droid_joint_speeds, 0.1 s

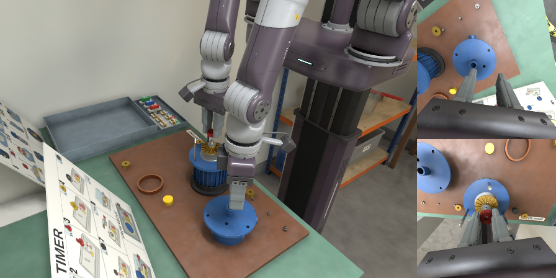R joints -31 38 29 94 -2 20 -164, 388 7 204, 0 -1 -100, 29 -96 1, 24. L joints 3 54 9 98 0 18 -41, 466 210 178, 0 0 -100, 62 78 0, 40. Torso joints 932. Base. Camera 783 547 639, -48 -67 -57, -83 56 3

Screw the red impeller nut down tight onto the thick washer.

[-0.02, 0.03, 0.00, -0.02, 0.00, -0.01, 0.02, 1.00, 0.01, -0.01, 0.01, 0.01, 0.01, -0.01, -0.01, 0.58, 0.000, 0.000, 0.000, 0.00]
